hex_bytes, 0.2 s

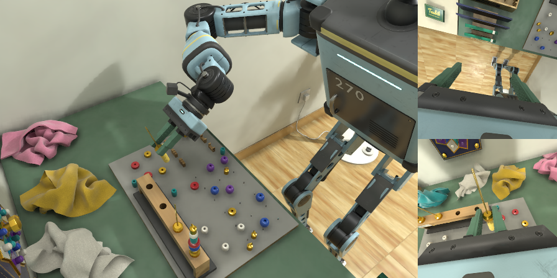R -124 591 549, -67 58 -46, -56 -1 83, 22. L 390 390 252, 0 100 0, -57 0 82, 110. Base. Camera 743, 0 72 70, 100 0 0

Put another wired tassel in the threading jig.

8CD79B84D7F19C67EDE34800800800800800800000800800800
